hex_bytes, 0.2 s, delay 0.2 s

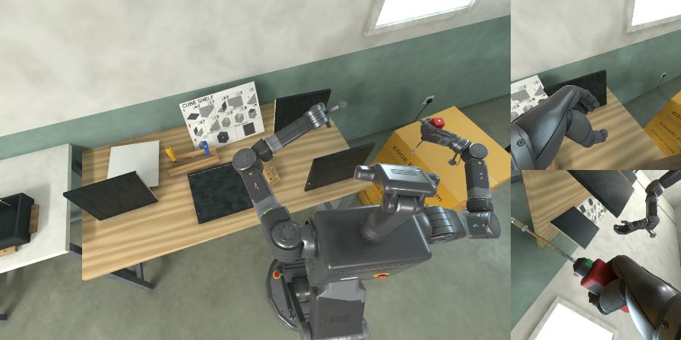R 757 943 800, -10 1 99, -99 3 -10, 0, tips 15 34 121, 21 54 124, 5 41 117, -12 48 119, -28 100 104. L 300 908 795, 49 86 11, 18 3 -98, 46, tips 15 -16 124, 21 -78 125, 4 -78 125, -12 -78 122, -28 -80 110. Base. Camera 2033, -1 86 51, 100 2 0

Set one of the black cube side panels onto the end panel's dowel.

800800800800800800FFF80080080080080080080080080080080080080080080078C6087397EA8C17E3835800800800800800800800800800800800800800800800800800800
